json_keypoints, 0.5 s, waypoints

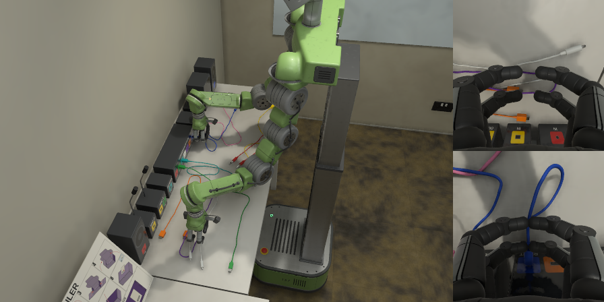R 506 -56 887, -5 0 -100, -1 100 0, 0, tips 19 -7 131, 18 7 132, -18 7 131, -18 -9 131. L 350 526 924, 0 0 -100, 0 100 0, 14, tips 19 15 130, 18 -15 130, -18 -16 130, -18 15 130. Base. Camera -19 1357 2249, 20 -69 -70, -97 -24 -4
{"right": {"points": [512.3, -55.8, 1006.8, 506.1, -65.6, 887.0, 506.0, -45.6, 887.0], "thumb": [18.8, -6.5, 130.8], "index": [18.4, 7.0, 131.7], "middle": [-18.4, 7.4, 130.9], "ring": [-18.4, -8.6, 131.0]}, "left": {"points": [349.2, 526.5, 1044.2, 349.6, 543.4, 924.2, 349.7, 508.9, 924.3], "thumb": [18.5, 15.2, 130.4], "index": [18.4, -15.2, 130.4], "middle": [-18.4, -15.5, 130.4], "ring": [-18.4, 15.4, 130.5]}, "base": [0.0, 0.0, 0.000]}

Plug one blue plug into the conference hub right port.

{"right": {"points": [525.5, -55.8, 1010.4, 520.2, -65.9, 890.5, 520.0, -45.5, 890.5], "thumb": [18.8, 7.5, 120.8], "index": [18.4, -15.5, 114.1], "middle": [-18.4, -14.1, 114.9], "ring": [-18.4, 12.4, 115.5]}, "left": {"points": [349.2, 526.4, 1044.1, 349.7, 543.3, 924.1, 349.8, 509.0, 924.1], "thumb": [18.5, 15.1, 130.4], "index": [18.4, -15.8, 130.6], "middle": [-18.4, -15.3, 130.3], "ring": [-18.4, 16.0, 130.6]}, "base": [-0.1, 0.0, 0.000]}
